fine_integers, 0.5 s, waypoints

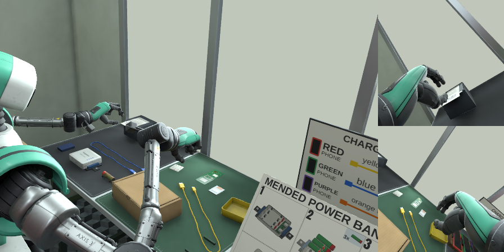R 528 -206 231, 40 11 -91, 88 23 42, 24, tips 15 27 124, 24 66 125, 6 66 126, -10 40 66, -21 39 60. L 619 358 135, 80 6 -59, -59 -4 -80, 24, tips 15 -28 124, 23 -66 126, 6 -66 125, -10 -40 66, -21 -39 60. Base. Camera -111 -930 751, 61 68 -40, 76 -65 5
52768,-20612,23059,17296,22525,5020,2406,1533,2715,12403,2401,6623,12530,649,6620,12569,-974,4013,6609,-2146,3915,5965,61865,35830,13514,-17109,15885,-8008,2360,1462,-2765,12396,2328,-6605,12558,608,-6644,12502,-966,-4020,6570,-2147,-3932,5954,0,0,0

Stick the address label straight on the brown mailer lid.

52752,-20639,23067,17295,22521,5027,2435,1528,2695,12405,2359,6683,12539,652,6614,12572,-1055,4019,6618,-2130,3922,5966,64238,37638,9191,-17071,15406,-8056,2368,1456,-2745,12401,2397,-6612,12475,606,-6656,12508,-970,-4095,6517,-2132,-3940,5957,4,16,-1
